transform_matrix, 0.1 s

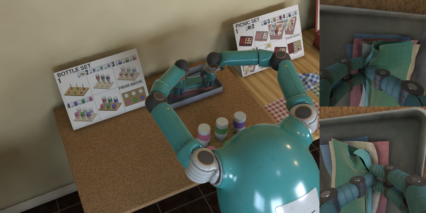R 657 -125 50, 34 -3 -94, -94 4 -34, 0, tips 0 -5 141, 12 4 144, -12 3 145. L 683 35 50, 34 -2 -94, 94 -6 34, 0, tips 0 -2 142, 12 -18 145, -12 -15 145. Base. Camera -557 645 1405, 63 -26 -73, -44 -90 -6
right matrix: -0.049 -0.939 0.341 0.657 -0.999 0.042 -0.028 -0.125 0.012 -0.341 -0.940 0.050; gripper: 0.000; thumb: 0.000 -0.005 0.141; index: 0.012 0.004 0.144; middle: -0.012 0.003 0.145
left matrix: 0.062 0.939 0.337 0.683 0.998 -0.058 -0.021 0.035 0.000 0.338 -0.941 0.050; gripper: 0.000; thumb: 0.000 -0.002 0.142; index: 0.012 -0.018 0.145; middle: -0.012 -0.015 0.145
base: 0.000 0.000 0.000

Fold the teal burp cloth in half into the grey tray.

right matrix: -0.049 -0.939 0.340 0.655 -0.999 0.042 -0.028 -0.125 0.012 -0.341 -0.940 0.051; thumb: 0.000 -0.002 0.138; index: 0.012 0.003 0.142; middle: -0.012 0.001 0.142
left matrix: 0.062 0.939 0.337 0.682 0.998 -0.058 -0.020 0.036 0.001 0.338 -0.941 0.050; thumb: 0.000 -0.004 0.138; index: 0.012 -0.009 0.142; middle: -0.012 -0.007 0.142
